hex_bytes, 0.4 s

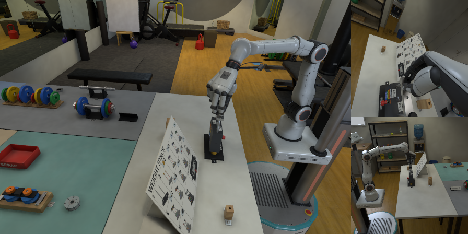R 228 530 847, -2 100 -2, -63 -2 -78, 19, tips 21 45 177, 33 86 178, 8 84 178, -14 61 79, -31 60 72. Base. Camera 807, 1 56 83, 100 -3 0

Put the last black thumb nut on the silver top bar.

8018058048147CFDAEF7A800800800800800800800800800800800800800800800800800800
